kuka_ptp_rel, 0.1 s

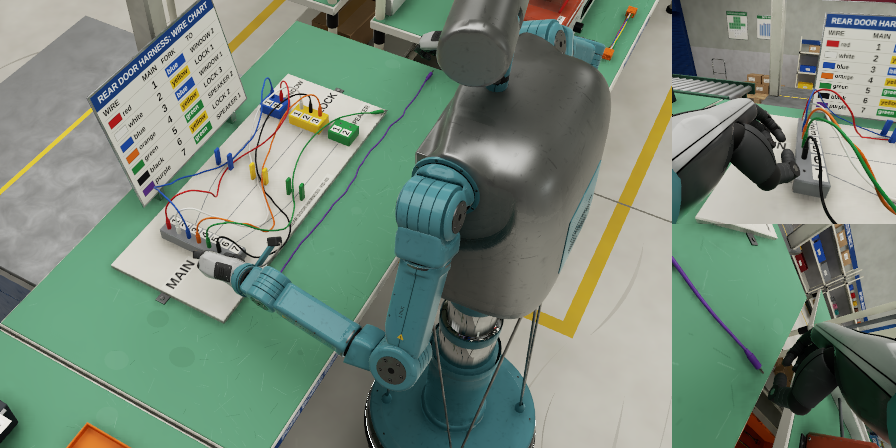R joints -20 51 17 97 34 -43 -3, 381 -582 33, 4 -36 -93, 100 1 4, 6, tips 17 32 106, 18 62 108, 7 44 74. L joints -6 22 4 108 38 -35 37, 487 270 79, 45 -61 -65, -87 -47 -17, 6, tips 17 -32 106, 18 -62 108, 6 -43 74. Torso joints 392. Base. Camera -252 1070 1443, 32 -56 -77, -87 -49 -1

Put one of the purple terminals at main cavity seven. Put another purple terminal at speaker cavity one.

R: PTP_REL {A1 -0.02, A2 -0.02, A3 0.03, A4 0.06, A5 -0.04, A6 -0.04, A7 0.03}
R: GRIP(5.5)
L: PTP_REL {A1 -0.88, A2 0.07, A3 0.40, A4 2.24, A5 -3.39, A6 -1.95, A7 -0.26}
L: GRIP(5.7)
